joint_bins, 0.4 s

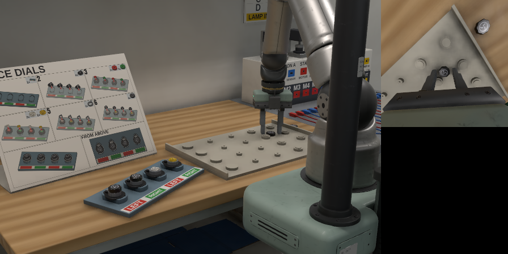R joints 18 38 -13 106 14 37 -4, 487 -239 25, 0 0 -100, -57 -82 0, 39. Torso joints 508. Base. Camera -608 863 507, 77 -56 -29, -59 -81 0

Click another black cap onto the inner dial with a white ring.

128 129 128 128 128 128 128 42 128 128 128 128
